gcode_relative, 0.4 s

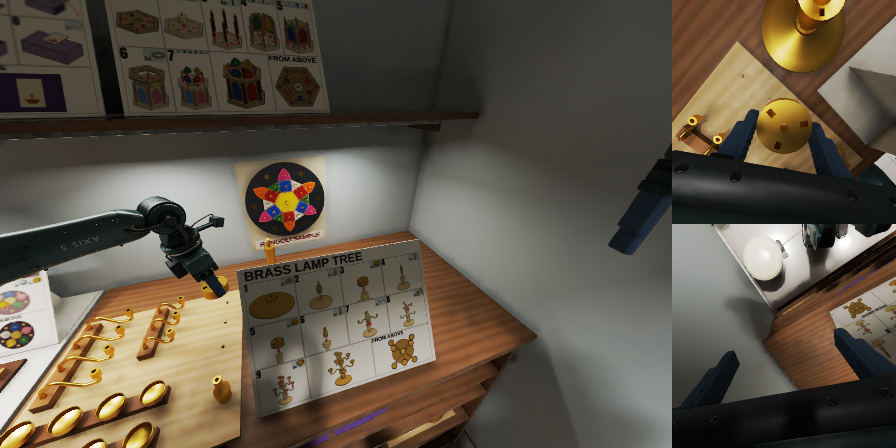R 349 -400 416, -1 0 -100, 0 100 0, 110. L 517 305 172, 15 -13 -98, -64 -77 0, 57. Base. Head 1 29. Camera 120 2 565, 87 1 -49, 2 -100 0

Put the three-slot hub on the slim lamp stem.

T2 G91 G1 X57.2 Y-12.6 Z75.2 A-0.4 B-1.0 C20.4 S47.4
